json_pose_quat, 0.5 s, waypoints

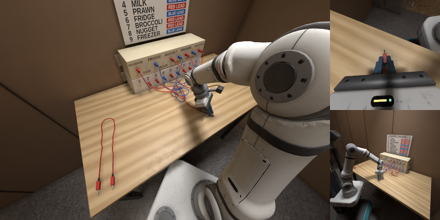R 415 117 18, -2 -57 -82, -100 5 -1, 11. Base. Head 26 52. Camera -8 183 491, 56 27 -78, 43 -90 0
{"arm": {"position": [0.415, 0.117, 0.018], "rotation": [0.216, 0.657, -0.691, 0.210], "gripper": 0.011}, "base": [0.000, 0.000, 0.000], "head": [0.450, 0.902]}

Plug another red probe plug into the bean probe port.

{"arm": {"position": [0.429, 0.154, 0.133], "rotation": [0.154, 0.817, -0.491, 0.262], "gripper": 0.000}, "head": [0.449, 0.902]}
